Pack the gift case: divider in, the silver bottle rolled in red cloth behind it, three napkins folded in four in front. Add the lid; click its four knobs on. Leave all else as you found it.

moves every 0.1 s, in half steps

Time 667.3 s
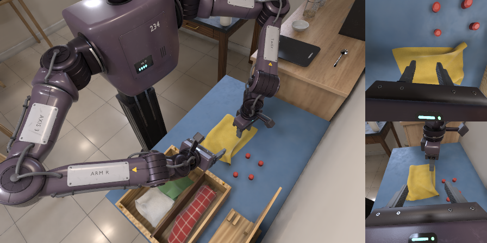C553 R509675353556553564575499434088e404602296 L543704380497600501422498437049e568608445

R488474504518500486500 L481496494499470494500
R490478503514500488500 L484496495498476496500
R494486501510500493500 L489498497498484496500
R496490502504500495500 L495498498
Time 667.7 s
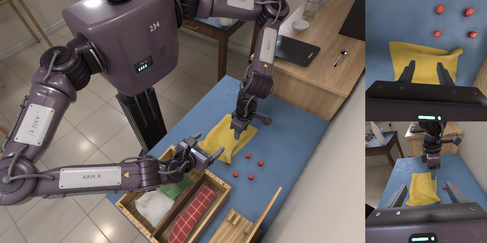C553 R508671353560543568575500434088e398604297 L541703379500600500433500426049e567609443

L497498499500498500500
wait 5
R499500503
hold
hold
hold
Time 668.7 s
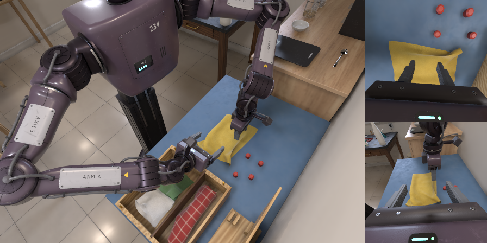C553 R508671353560542568575500434088e398604297 L540703379500600500434500425049e567609443

L499512503500502500500
L502530504500504500500
L504552503499508498500e494514489
L505568502499510498500
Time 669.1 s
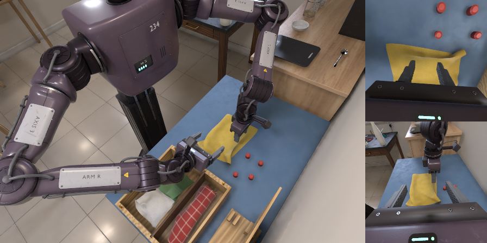C553 R508671353560542568575500434088e398604297 L541710379500600500431500427049e566611442

L504570503500510500500
L503562505500508500500
L501540502
L501520502
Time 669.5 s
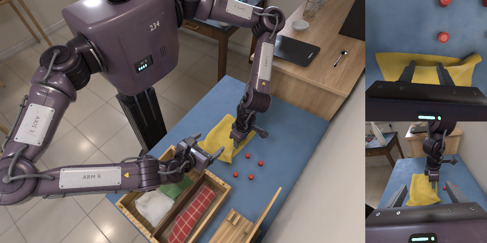C553 R508671353560542568575500434088e398604297 L542723379500600501427501431049e564616440

L498508501
hold
hold
hold
L501500502
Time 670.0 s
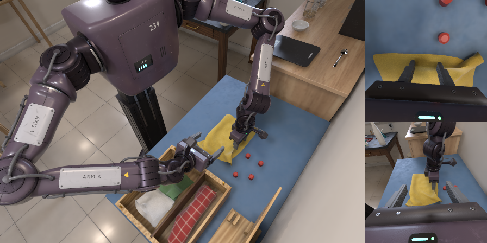C553 R508671353560542568575500434088e398604297 L542725379500600500427500431049e564617439

L499502503
R499498503 L499504503
L498506501
L498506501
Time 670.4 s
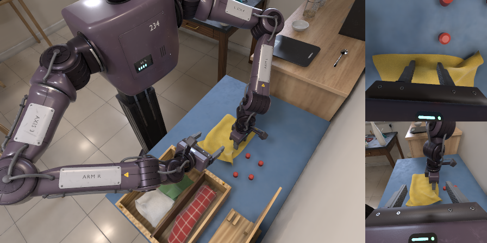C553 R508671354560542568575500434088e398604297 L542725379500600500427500431049e564617439

L498506501
hold
hold
L498506501500500500495
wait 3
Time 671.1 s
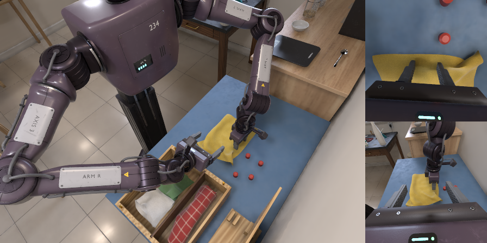C553 R508671354560542568575500434088e399604297 L542726379500600500427500431049e564618439

hold
hold
L499504503500500500494
hold
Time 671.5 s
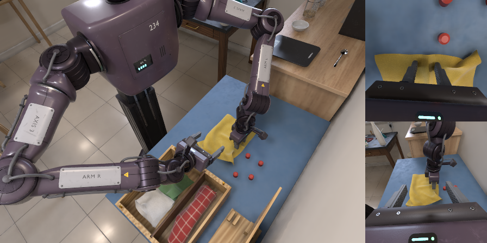C553 R508671354560542568575500434088e398604297 L542725379500600500427500431038e564618439

L499506503
hold
L499506503500500500495
hold
